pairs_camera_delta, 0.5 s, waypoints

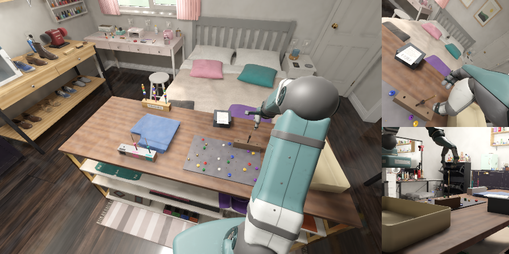R 352 -18 904, 1 70 72, 33 -68 66, 48, tips 15 15 124, 24 78 125, 7 78 126. Base. Head -8 47. Camera 1677, 0 -70 -72

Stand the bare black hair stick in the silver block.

position x=-8 y=+2 z=-1 rotation rx=+0.1 ry=-0.2 rz=-0.1 grip=+1 thumb thumb_x=+0 thumb_y=-1 thumb_z=+0 index index_x=+0 index_y=+0 index_z=+0 middle middle_x=+0 middle_y=+1 middle_z=+0 | base forward=+0 left=+0 turn_left=+0.0
